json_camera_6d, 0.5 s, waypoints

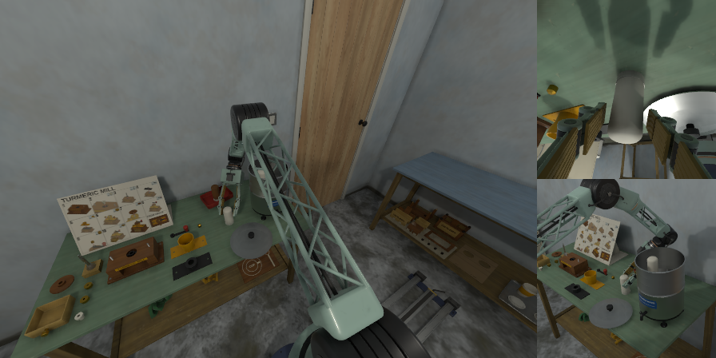R -232 186 1027, -10 98 -16, 99 8 -11, 68. Camera 1588, 0 -81 -59
{"arm": {"position": [-0.232, 0.186, 1.027], "rotation": [0.097, 0.168, 0.981, 0.990, 0.083, -0.112], "gripper": 0.068}}

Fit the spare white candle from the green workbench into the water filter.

{"arm": {"position": [-0.232, 0.180, 1.018], "rotation": [0.137, -0.391, 0.910, 0.990, 0.082, -0.114], "gripper": 0.068}}
